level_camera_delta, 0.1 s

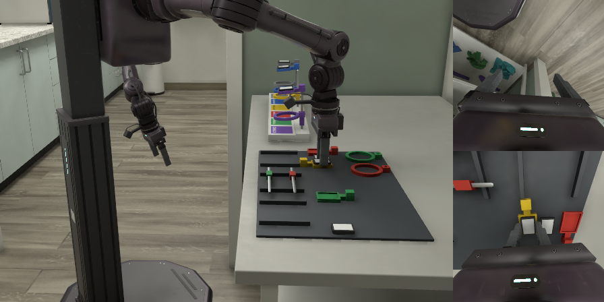R 238 457 1250, 1 100 0, 0 0 100, 30. L -250 667 1845, 26 96 14, -48 0 88, 110. Base. Camera 1305, 0 33 94, 100 1 0

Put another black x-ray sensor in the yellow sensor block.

R500501500500500500515 L500500500500500500500 B500500500
